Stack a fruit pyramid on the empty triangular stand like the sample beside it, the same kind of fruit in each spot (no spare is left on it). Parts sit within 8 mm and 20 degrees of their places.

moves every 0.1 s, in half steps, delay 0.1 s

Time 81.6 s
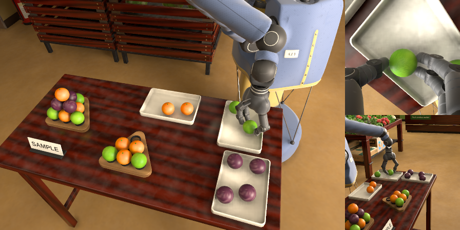C547 R564697417500600500453500588049t500464677i515535678m485535679e493577496

Rt500506499i500496499m500496499
Rt500508498i500494499m500494499
Rt500508498m500495499
R501494502t500509498i500493499m500494499
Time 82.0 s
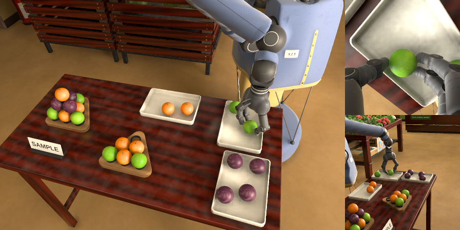C547 R564697417500600500453500588047t500464677i515535678m485534678e493577496

R501488502
R499472503m500493499
R494454502
R479434501
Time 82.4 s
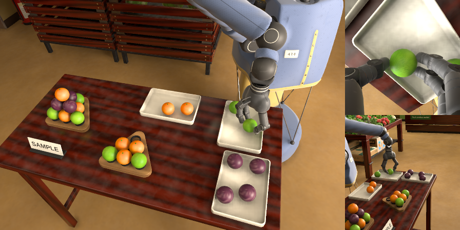C547 R564694417500600500453500588047t500465676i515534678m485534678e493576497

R460424500
R433434496500496500500e483500547
R413454493501494502500e476508540
R399474491501490502500
